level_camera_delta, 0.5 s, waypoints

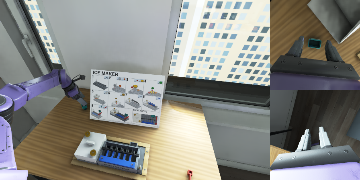R 604 407 -30, 36 93 12, 32 0 -95, 27. L -329 566 599, 29 94 16, 48 0 -88, 64. Base. Camera 641, 0 63 78, 100 0 0

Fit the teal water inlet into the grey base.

R500500500500500500500 L496537496500500500500
